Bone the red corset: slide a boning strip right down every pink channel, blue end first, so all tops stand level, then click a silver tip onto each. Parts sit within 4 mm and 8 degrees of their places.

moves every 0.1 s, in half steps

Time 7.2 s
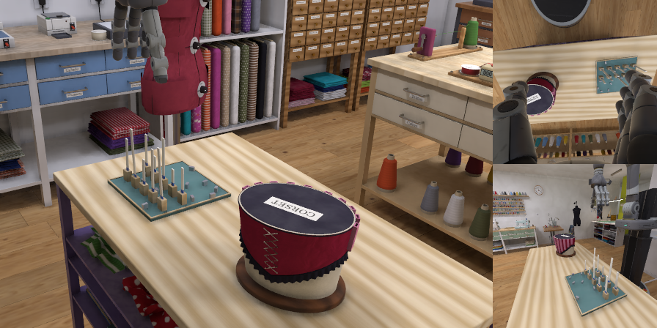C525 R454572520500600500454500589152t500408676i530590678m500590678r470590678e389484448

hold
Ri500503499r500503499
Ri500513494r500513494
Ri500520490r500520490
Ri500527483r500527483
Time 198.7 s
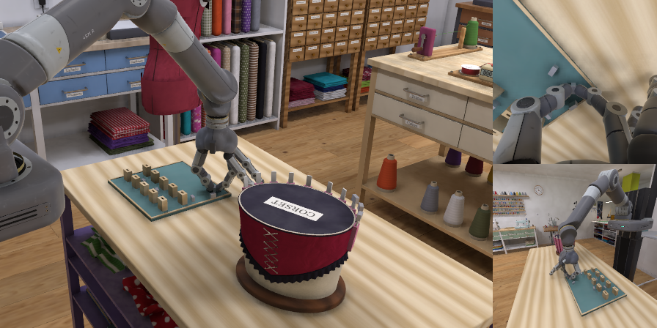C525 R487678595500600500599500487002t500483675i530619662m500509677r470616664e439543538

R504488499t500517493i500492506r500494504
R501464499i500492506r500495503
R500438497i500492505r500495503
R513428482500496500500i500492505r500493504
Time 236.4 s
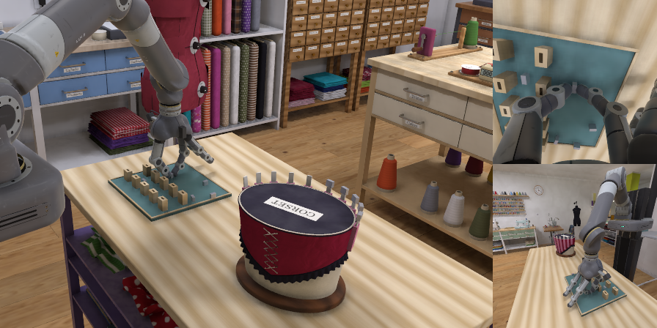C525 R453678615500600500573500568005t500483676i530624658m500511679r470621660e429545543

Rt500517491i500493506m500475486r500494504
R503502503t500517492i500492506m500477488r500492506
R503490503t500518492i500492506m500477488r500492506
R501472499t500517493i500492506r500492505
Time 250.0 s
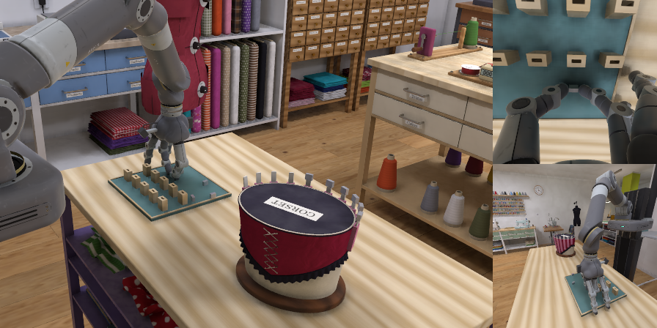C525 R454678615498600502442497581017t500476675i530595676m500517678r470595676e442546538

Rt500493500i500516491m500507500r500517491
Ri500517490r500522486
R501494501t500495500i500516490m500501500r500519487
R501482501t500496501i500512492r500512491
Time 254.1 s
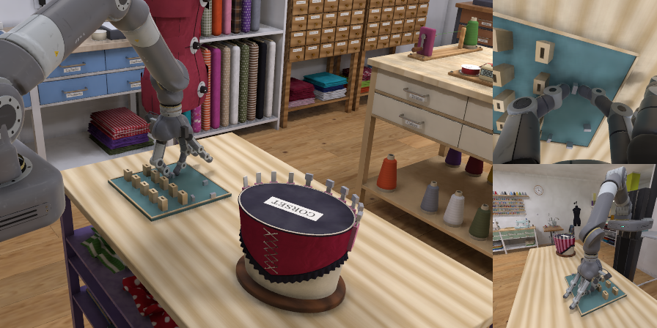C525 R454678615501600500566499575013t500480675i530621661m500515677r470619662e429545544

Rr500503497
Rt500502501m500497501r500504496
Rt500503501
Rt500504501m500495500
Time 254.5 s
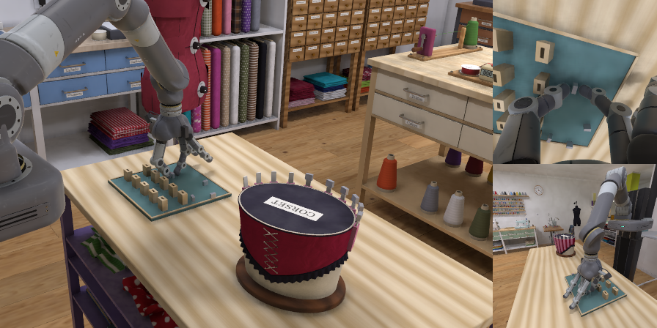C525 R454678615501600500566499575013t500480676i530621660m500516678r470619662e429545544

Rt500505500m500494500
Rt500505500m500494500
Rt500506500m500494500
Rt500506499m500495499
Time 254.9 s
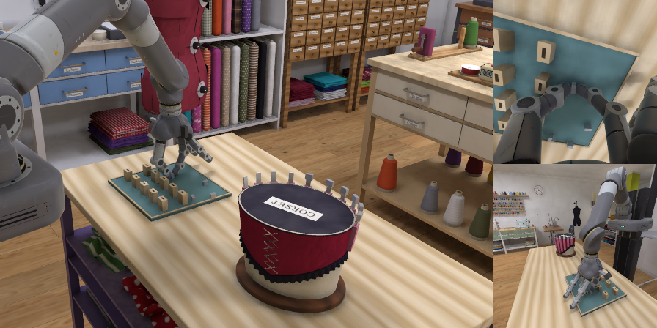C525 R454677615500600500566500575006t500482677i530621660m500511679r470619662e429545544

Rt500505498i500503497m500494497r500505496
Rt500511495i500500499m500485492r500502499
Rt500518492i500496503m500476488r500497502
R501504501t500519491i500494505m500476487r500492506
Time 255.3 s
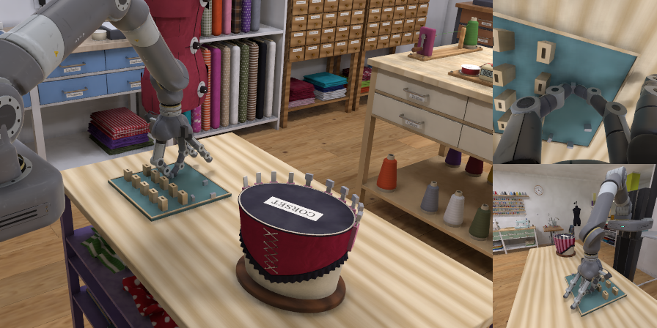C525 R454678615500600500566500575002t500483676i530615665m500508677r470618662e429545544

R501492501i500495504r500492506
R501476501i500496503r500492506
R503450500t500517493i500496502r500492505
R509432492500498500500i500497502r500492505
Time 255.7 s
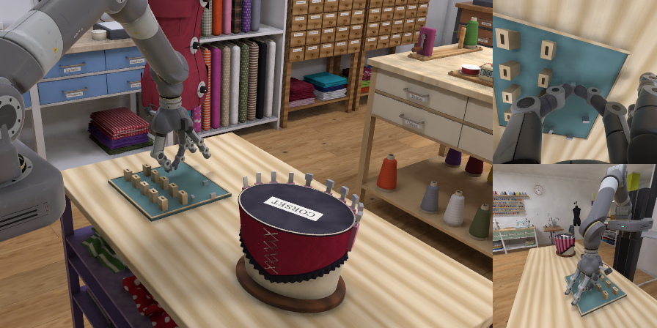C525 R454670615501600501566499575002t500484675i530609670m500509677r470608669e428541542

R528434468500494500500i500498501r500492505
R549446444499492501500i500495503r500492505
R560454433499488501500
R563458430497486503500
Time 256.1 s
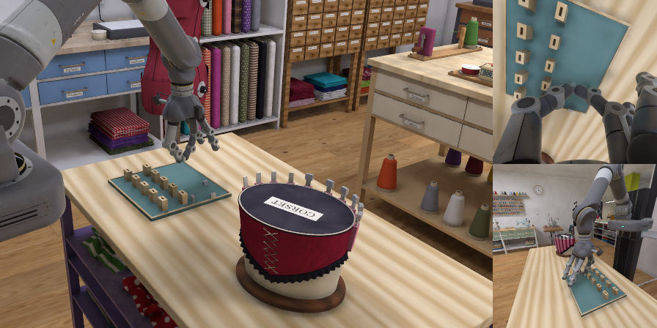C525 R465658603501600501560499580002t500484675i530604672m500509677r470600675e433528533

R562462429496486501500i500497502r500499500
R563466427496488501500
R565466429496488501500
R565464429499488501500r500497501
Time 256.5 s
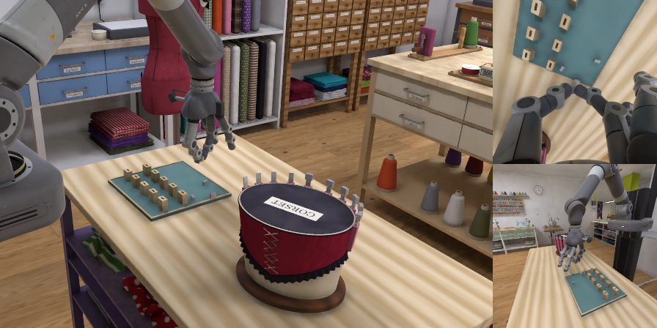C525 R479650587500600499552501585002t500484675i530602674m500509677r470599675e440520523

R565464429499490501500i500501499
R563464427497490500500
R563466427496488501500i500500499r500498501
R565466429496488501500i500498501r500498501
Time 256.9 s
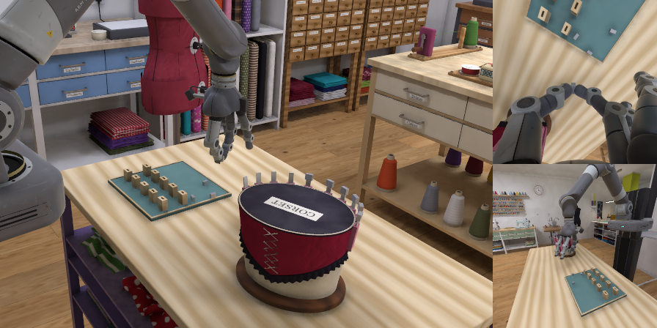C525 R491643573499600498545502589002t500484675i530602673m500509677r470596676e445513512

R565466429497490500500i500496502
R565464429497490500500i500495502
R563464427497488500500
R565466429497488500500i500497501
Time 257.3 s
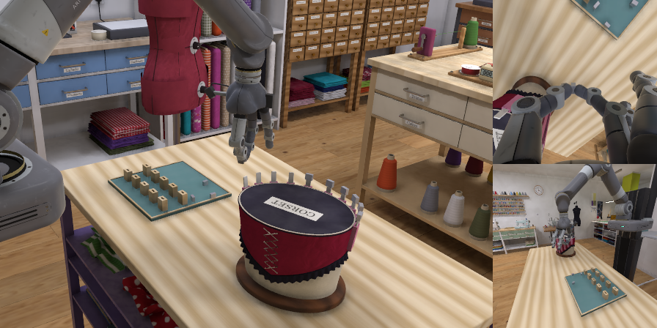C525 R507635554500600497536503593002t500484675i530597675m500509677r470595676e449509502

R565466429497490500500i500497501
R565464429497490500500
R563466427496486501500
R563470427496486501500
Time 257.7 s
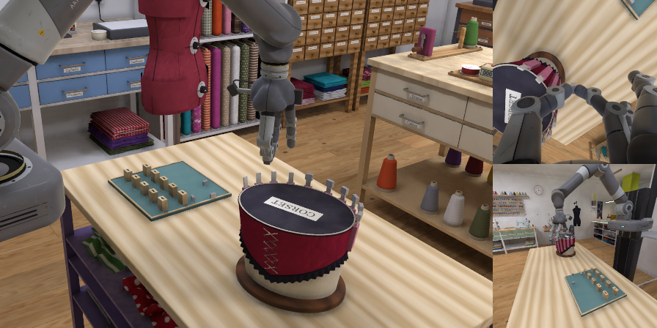C525 R521627538500600495527505596002t500484675i530594676m500509677r470595676e452507493

R560476433497488500500
R553484440497490500500
R534498460500494500500
R516510479500498500500
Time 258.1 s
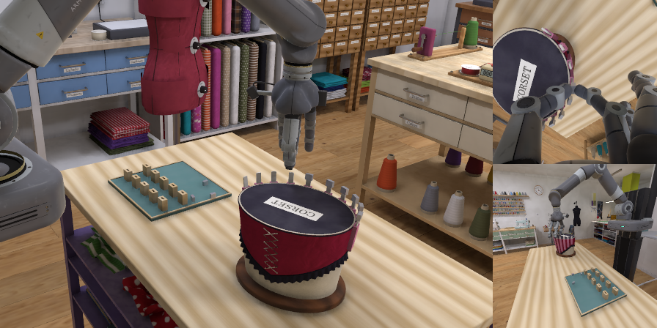C525 R530625527500600494520506598002t500484675i530594676m500509677r470595676e456508487

R506508492
R501502499499500499500
hold
hold
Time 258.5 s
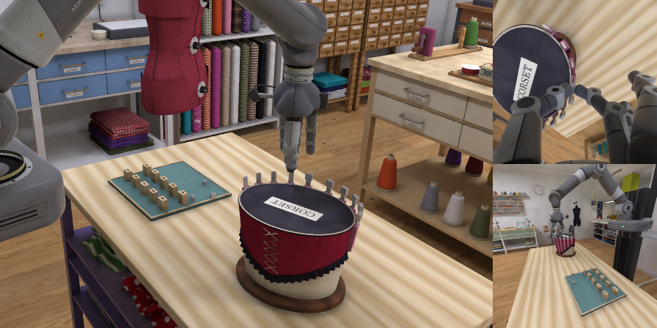C525 R531626526500600494520506598002t500484675i530594676m500509677r470595676e456508487

R500502500501500499500
R503506500504498499500
R501508499507498499500
R501510499
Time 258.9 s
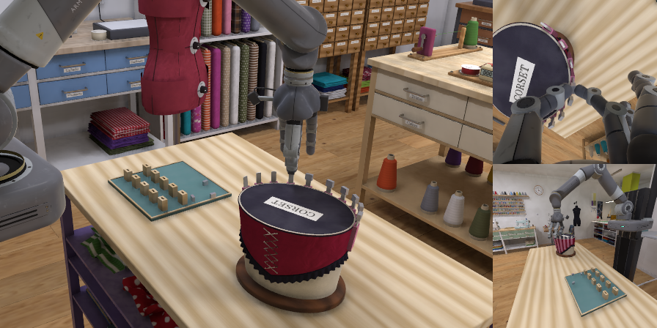C525 R531627526501600497520503598002t500484675i530594676m500509677r470595676e457508486

R501510499503500500500
R500510500
R499510499
R499510499
